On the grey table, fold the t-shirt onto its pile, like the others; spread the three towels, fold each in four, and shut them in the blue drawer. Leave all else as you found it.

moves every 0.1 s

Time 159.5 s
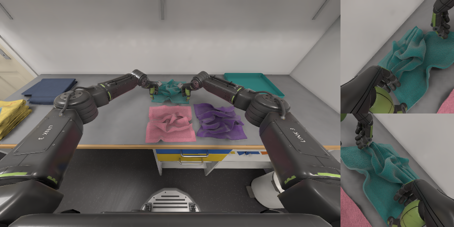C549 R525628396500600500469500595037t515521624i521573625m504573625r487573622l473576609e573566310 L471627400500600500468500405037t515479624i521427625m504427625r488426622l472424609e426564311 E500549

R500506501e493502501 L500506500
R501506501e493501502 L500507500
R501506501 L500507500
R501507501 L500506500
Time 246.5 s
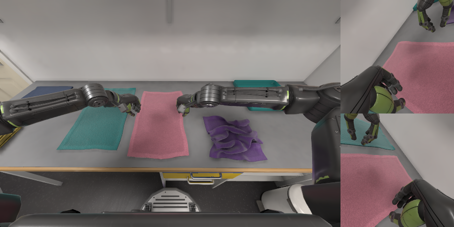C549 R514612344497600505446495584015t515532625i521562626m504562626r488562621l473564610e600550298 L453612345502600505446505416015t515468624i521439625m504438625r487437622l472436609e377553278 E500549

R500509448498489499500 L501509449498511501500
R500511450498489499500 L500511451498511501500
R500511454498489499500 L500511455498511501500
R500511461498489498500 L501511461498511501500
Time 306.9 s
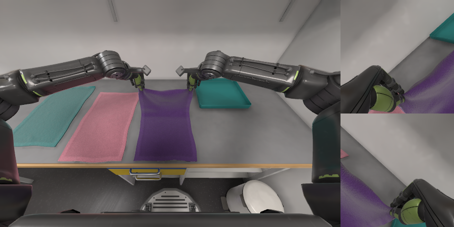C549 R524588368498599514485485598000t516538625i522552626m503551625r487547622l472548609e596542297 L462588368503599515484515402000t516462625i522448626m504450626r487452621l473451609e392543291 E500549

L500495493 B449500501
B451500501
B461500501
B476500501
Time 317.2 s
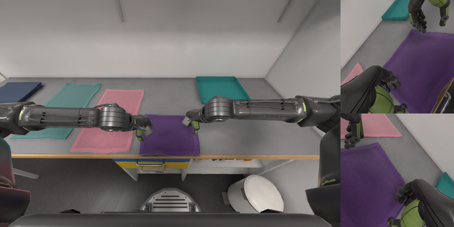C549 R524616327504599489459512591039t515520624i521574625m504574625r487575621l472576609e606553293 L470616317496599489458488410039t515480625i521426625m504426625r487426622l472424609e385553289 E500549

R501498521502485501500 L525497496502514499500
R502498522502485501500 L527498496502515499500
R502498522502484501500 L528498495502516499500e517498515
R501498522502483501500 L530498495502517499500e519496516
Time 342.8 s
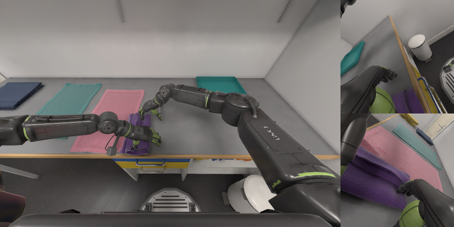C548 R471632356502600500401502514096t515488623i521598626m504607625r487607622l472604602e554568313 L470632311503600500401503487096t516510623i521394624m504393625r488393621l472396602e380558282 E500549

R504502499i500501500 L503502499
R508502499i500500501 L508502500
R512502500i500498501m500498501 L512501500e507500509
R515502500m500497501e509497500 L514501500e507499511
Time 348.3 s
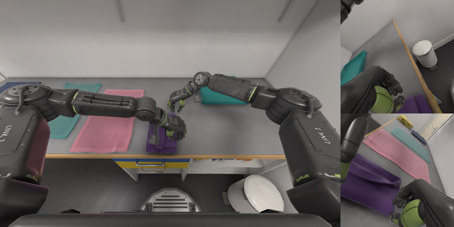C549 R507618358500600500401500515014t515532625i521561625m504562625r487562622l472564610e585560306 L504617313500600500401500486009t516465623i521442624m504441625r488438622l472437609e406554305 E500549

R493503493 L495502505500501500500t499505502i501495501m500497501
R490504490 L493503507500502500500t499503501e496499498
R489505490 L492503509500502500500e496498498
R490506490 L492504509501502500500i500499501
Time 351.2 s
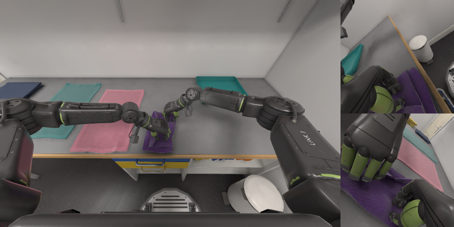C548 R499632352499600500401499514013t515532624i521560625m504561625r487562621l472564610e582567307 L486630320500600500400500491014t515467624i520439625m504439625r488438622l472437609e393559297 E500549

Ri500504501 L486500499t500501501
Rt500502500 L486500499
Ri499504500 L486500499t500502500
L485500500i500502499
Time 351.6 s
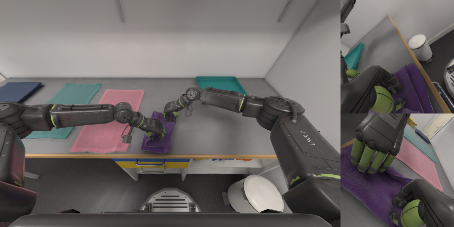C548 R499632352499600500401499514013t515533624i521560625m504561625r488562622l472564610e582567307 L480630320500600500400500491014t515467625i521438626m504439625r488438622l472437609e389559293 E500549

L484500500
Rt500501500 L484500500t500502500
Ri500503501 L484500499t500502500
L484500499m500501499
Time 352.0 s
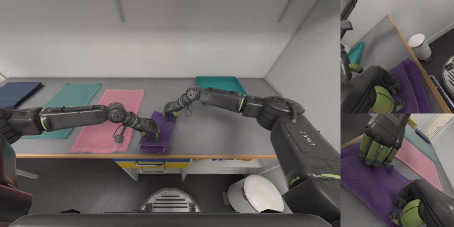C548 R499632352499600500401499514013t515533624i520561625m504561625r488562622l472564610e582567307 L473630320500600500400500491014t515467624i521439625m504439625r488438622l472437609e384559288 E500549

Ri501503502m500502502 L485500499i499501500e493496492
L487500500
L489500500t499502501
L491498499
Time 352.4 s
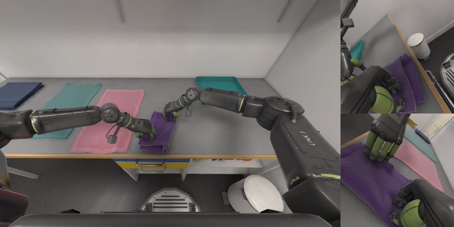C548 R499632352499600500401499514013t515533624i521561626m504561626r488562622l472564610e582567307 L467631320500600500400500491014t515468624i520439625m504439625r488438622l472437609e381559285 E500549

L493494499
L493488499
L495483498t500499500i501500500m500500501
L496480497t500498499i501499500
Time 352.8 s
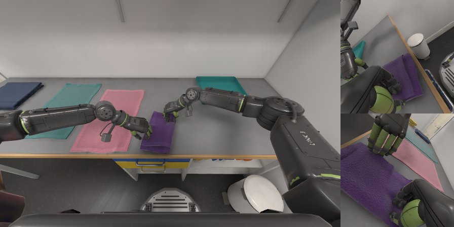C548 R499632352500600500401499515013t515533624i521561626m504561626r488561622l472564610e582567307 L464626320500600500400500491015t515469625i521440625m504440625r488438622l472437609e379557282 E500549

Rt499500500i500504500r500500499 L497478497
Rm499503500 L497478498
L498481497
Rr500500501 L499488498
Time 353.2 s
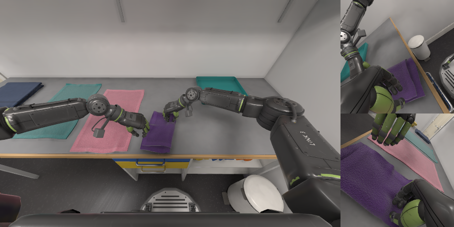C548 R499632352500600500401500515013t515533624i521561625m504561625r488561621l472564610e582567307 L463617319500600500400500491014t515467624i521439625m504439626r488438622l472437609e377554279 E500549

hold
hold
Rm500503502
Rt500493500i501511501m500510501r500508500l501507500 Lt500506500i500494500m500493499r500494500l500494500
R501499499t500486500i501518500m500518501r500513500l500510500 L501499500t500512500i500488500m500488499r500489500l500489500
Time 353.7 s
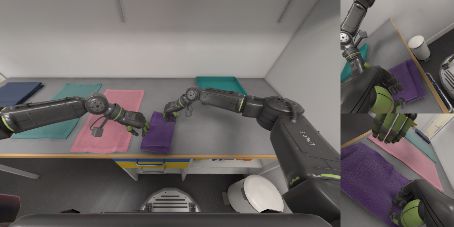C548 R499632352500600500401500515015t515532624i521562625m504562625r488562622l472565610e582567307 L462617319500600500400500491016t515468624i521438625m504438625r488437622l472436609e377554279 E500549

R500496499t500484501i501519501m500519501r500515499l501510500 Lm500489500r500489500l500489500
R499492498t499485500i501516500m501516501r500513499 L501498500
R500488498t500496500i500509500r500503500 L501497500
R501485498t500502500i500504500r500498501l500501500e502490501 L501496501501499500500
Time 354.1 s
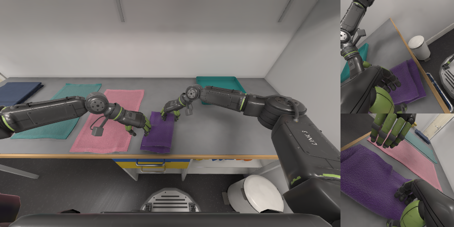C549 R499629351500600500401500514051t515516624i522582625m504582626r488578621l473575610e583566307 L463616319500600500400500491037t515479624i521427625m504427625r488427622l472425609e377554279 E500549

R501483499500501500500i499494500m500495500r500496501e502488501 L502496502501498500500
R502482501500505500500t500503500i499491500m499492500r500497500e504487500 L502496504500494500500
R505483502500511500500i499491500m499492500 L503496508500489500500
R509483506500515500500 L503495514500485500500e502494504
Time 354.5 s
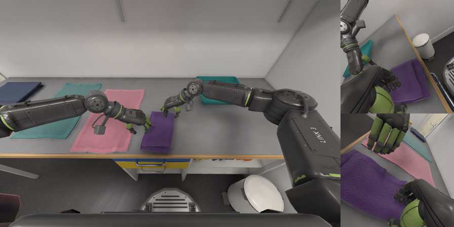C549 R500622352500600500403500523040t515520625i521575625m504575626r488574622l473575610e585559307 L463615321500600500402500482037t515479624i521427625m504427625r488426622l472425609e377553279 E500549

R513481510500516501500i500498500m500498500 L503494519500484500500e505492507
R517482512500515500500 L504493523500485500500e506493509
R517485512500514500500 L504494524500486500500
R516485512500513500500 L503494523500487500500
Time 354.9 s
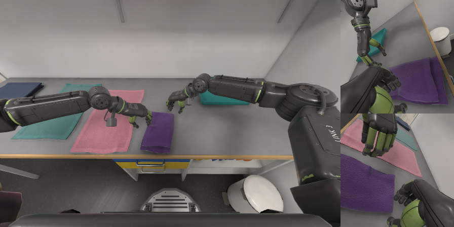C549 R506616357500600500411500545038t515520624i521573625m504573626r488574622l473575610e589554305 L465614331500600500409500459037t515479624i521427625m504427625r488426622l472425609e380551283 E500549

R515487511500510500500 L503494520501489500500
R509492506500506500500 L502496512501494500500
R503497501
hold
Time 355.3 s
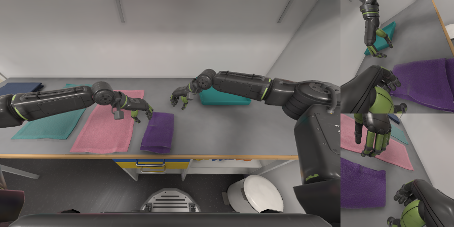C549 R510612361500600500416500554038t515520624i521573625m504573626r488574622l473575610e591551304 L465612337500600500413500450037t515479624i521427625m504427625r488426622l472425609e381550285 E500549

hold
R500499499
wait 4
B500502500
L501499499 B502509500
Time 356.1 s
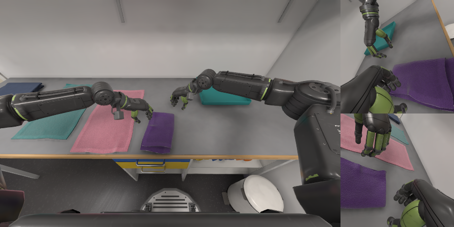C549 R510612361500600500415500553038t515520624i521573625m504573626r488574622l473575610e591551304 L465612337500600500413500450037t515479624i521427625m504427625r488426622l472425609e381550285 E500549

B503518500
B505527500
B506536500
B507544500
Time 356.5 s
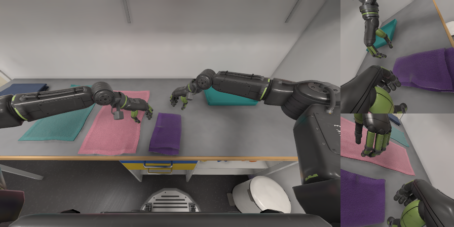C549 R509612361499600500415500553038t515520624i521573625m504573626r488574622l473575610e592551304 L465612337500600500413500450037t515479624i521427625m504427625r488426622l472425609e383550284 E500549

B508550499
L499499498 B509554499
B510558499
B510561500
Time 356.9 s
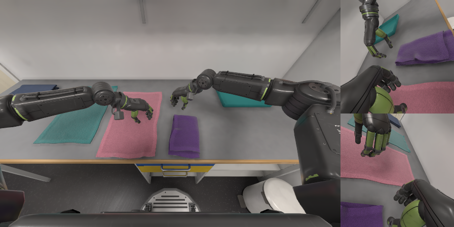C549 R510612361500600500415500553038t515520624i521573625m504573626r488574622l473575610e594551304 L465612337500600500413500450037t515479624i521427625m504427625r488426622l472425609e384550284 E500549

B510561500
B510560500
B510558499
B509555499
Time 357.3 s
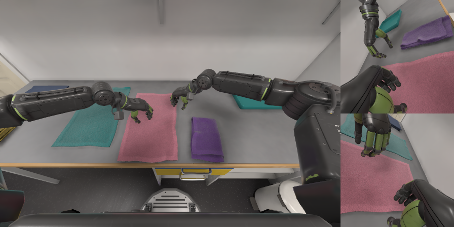C549 R510612361500600500415500553038t515520624i521573625m504573626r488574622l473575610e594551304 L465612337500600500413500450037t515479624i521427625m504427625r488426622l472425609e385550284 E500549

B508550500
B507544500
B506537500
B505528500
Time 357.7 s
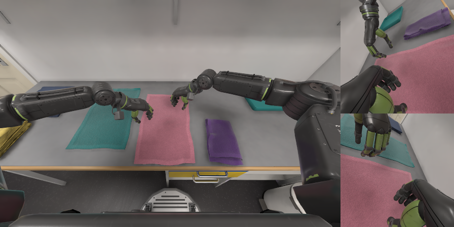C549 R511612361500600500415500553038t515520624i521573625m504573626r488574622l473575610e594551304 L466612337500600500413501450037t515479624i521427625m504427625r488426622l472425609e384550285 E500549

B504519500
B502510499
hold
hold
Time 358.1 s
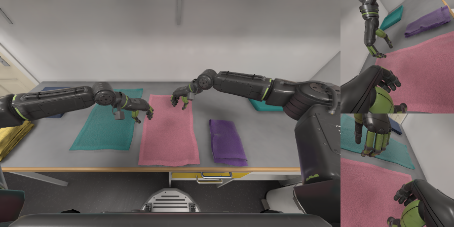C549 R511612360500600500415500553038t515520624i521573625m504573626r488574622l473575610e592551304 L466612337500600500413500451037t515479624i521427625m504427625r488426622l472425609e382550285 E500549

hold
hold
hold
hold
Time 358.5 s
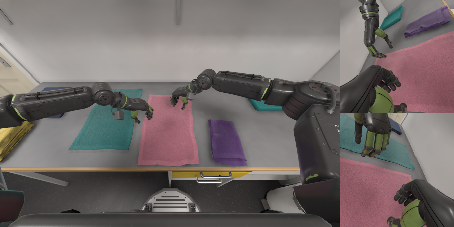C549 R510612361500600500415500553038t515520624i521573625m504573626r488574622l473575610e591551304 L465612337500600500413500450037t515479624i521427625m504427625r488426622l472425609e382550285 E500549

hold
hold
R506499507500504500500 L501499511500496500500
R510499515500509500500 L501499524500491500500
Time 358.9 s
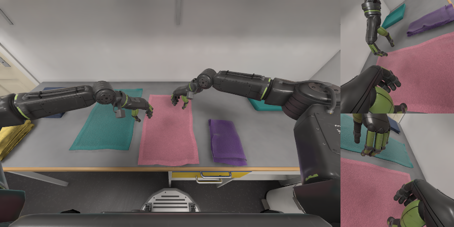C549 R512612363500600500418500557038t515520624i521573625m504573626r488574622l473575610e591551304 L465612341500600500415500447037t515479624i521427625m504427625r488426622l472425609e382550286 E500549

R512500519501511501500 L501499531500488500500
R513500521501512501500 L500499533501487500500
R514500522500513500500 L500500535501486499500
R513500522501514500500 L501500536501485499500e517499516
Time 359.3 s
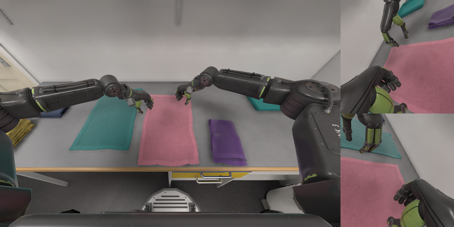C549 R517613373499600500430499572038t515520624i521573625m504573626r488574622l473575610e590551305 L465613356501600500428501430037t515479624i521427625m504427625r488426622l472425609e388551291 E500549

R513501523501515500500e493498504 L501501536501484500500e518498516
R514502523501516500500e491498505 L500501537501484500500e520501517
R513502524501516501500e490498505 L500502537501483499500e522501517
R512505523501517501500 L500505536501482499500
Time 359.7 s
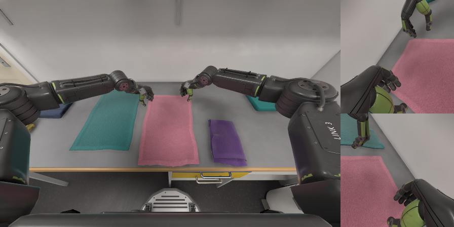C549 R523615384499600502450498586038t515520624i521573625m504573626r488574622l473575610e586551306 L465615373501600501448502415037t515479624i521427625m504427625r488426622l472425609e396551299 E500549

R510503522501517500500 L501503535501481500500
R509503520501517500500 L501504532501481500500
R507505519501517500500 L501504530501482500500
R505505518501516500500 L500505528501483500500
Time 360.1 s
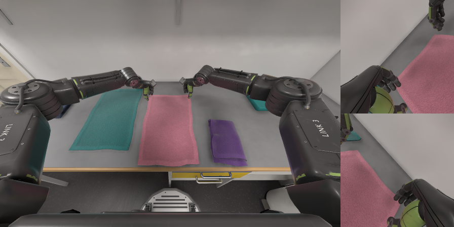C549 R526617393499600503474497596038t515520624i521573625m504573626r488574622l473575610e580552309 L466617388501600502474502403037t515479624i521427625m504427625r488426622l472425609e407553305 E500549

R504506517500512500500 L500506525501488500500
R503507516499507500500 L500507522500493500500
R502509514499504500500 L501508521500495500500
R502510513500504499500 L501510520500496501500
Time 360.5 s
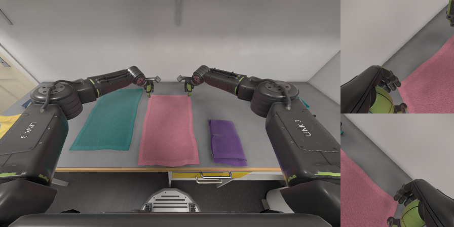C549 R528621400499600501485498599038t515520624i521573625m504573626r488574622l473575610e572555311 L466621398500600502485502401037t515479624i521427625m504427625r488426622l472425609e418556310 E500549

R502510511500504499500 L500511517499497501500
R501510510500503500500 L500511514499497500500
R501511508500503500500 L501510512500496500500
R501510506499503500500 L501510510500496500500
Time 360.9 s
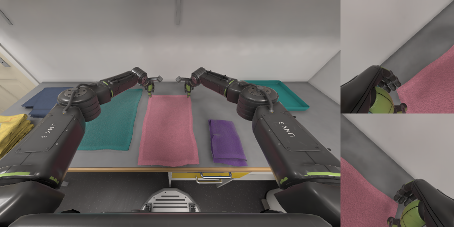C549 R528626405500600501490499599038t515520624i521573625m504573626r488574622l473575610e563560312 L466626405500600500490500400037t515479624i521427625m504427625r488426622l472425609e429561312 E500549

R500509506499503500500 L500509508500497500500
R500508504500503500500 L500508505500498500500
R500505500 L500504501
hold
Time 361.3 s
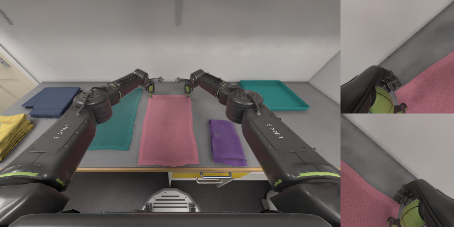C549 R528630407500600500493500600038t515520624i521573625m504573626r488574622l473575610e556564312 L466629407500600500493500400037t515479624i521427625m504427625r488426622l472425609e438565312 E500549

hold
hold
R500498498
hold
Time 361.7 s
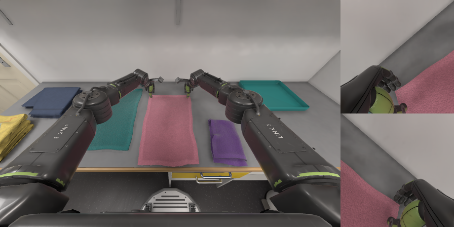C549 R528630408500600500493500600038t515520624i521573625m504573626r488574622l473575610e555564312 L466629407500600500493500400037t515479624i521427625m504427625r488426622l472425609e437565312 E500549

L500498497
L500497496
hold
hold
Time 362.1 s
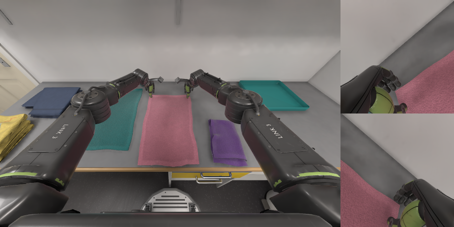C549 R528630408500600500493500600038t515520624i521573625m504573626r488574622l473575610e555564312 L466629407500600500493500400037t515479624i521427625m504427625r488426622l472425609e437564312 E500549

hold
R501501497 L499501498
R501503498 L499504498
R501505498 L500506498
R501506498 L500506498
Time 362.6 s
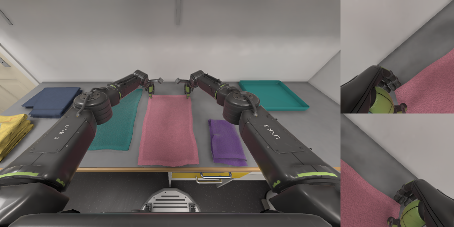C549 R528631408500600500493500600038t515520624i521573625m504573626r488574622l473575610e553566312 L466631407500600500493500400037t515479624i521427625m504427625r488426622l472425609e438566312 E500549

R501506498 L499506498
R500506498 L499507497
R501505497 L499506497
R501504496 L500504497
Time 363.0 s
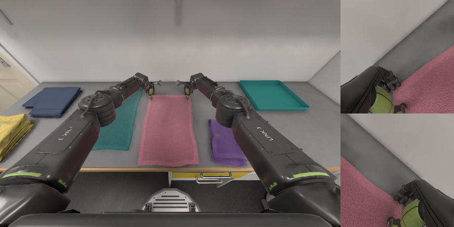C549 R529634409500600500493500600038t515520624i521573625m504573625r488574622l473575610e548568312 L465635407500600500493500400037t515479624i521427625m504427625r488426622l472425609e440568312 E500549

R501503496e485506499 L500501498
hold
hold
hold
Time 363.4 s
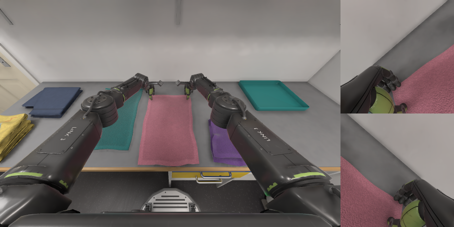C549 R529634409500600500493500600038t515520624i521573625m504573625r488574622l473575610e544569312 L466635408500600500493500400038t515479624i521427625m504427625r488426622l472425609e442568312 E500549

R501502496t500505500i500496500m500495500r500495500l500497500e511502500 L500501496t500495500i500504500m500505500r500505500l500505500
R501502494 L500501494
R501502492i500495500m500495500r500495500l500497500 L500501494i500505500m500505500r500505500l500505500
R501502492t500505500i500495500m500495500r500495500l500496500 L500501494t501496500i500505500m500505500r500505500l500505500
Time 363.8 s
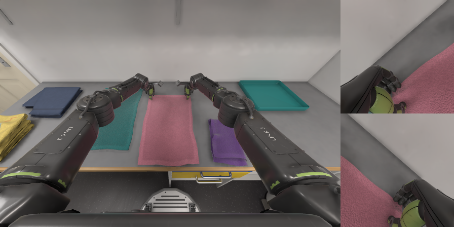C549 R529634408500600501493499600030t515524624i521569625m504569625r488569622l473572610e552569312 L465635407500600500493500400030t514476624i521430625m504431625r488431622l472429609e438568312 E500549

R501502493t500505500i500495500m500495500r500495500 L500501494t501496500i500505500m500505500r500505500l500505500
R501502493i500495500m500495500r500495500l500495500 L500501493i500505500m500505500r500505500l500505500
R501502492t500504500i500495500m500495500r500495500l500495500 L500501493t501497500i500505500m500505500r500505500l500505500
R501502493t501504500i500495500m500495500r500495500l500494500 L500501494t500497501i500505500m500505500r500505500l500505500
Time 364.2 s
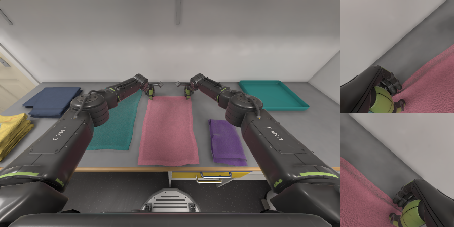C549 R529634406500600501493499600019t514530624i521564626m504564626r488563622l473567610e558568312 L466635405500600500493500400020t515471624i521436626m504437625r488437622l472436609e434567312 E500549

R501502494t501503500i500494500m500494500r500495500l500494499 L500501495i500506500m500505500r500505500l500505500
Rt500503501i500494500m500494500r500495500l500494499 Lt500497501i500506500m500505500r500505500l501505500
Rt500503501i500493500m500494500r500495500l500494500 Lt501495500i500506500m500506500r500505500l501505500
Rt500504500i500493499m500494499r500495500 Lt501494500i500507500m500506500r500505500l500505500
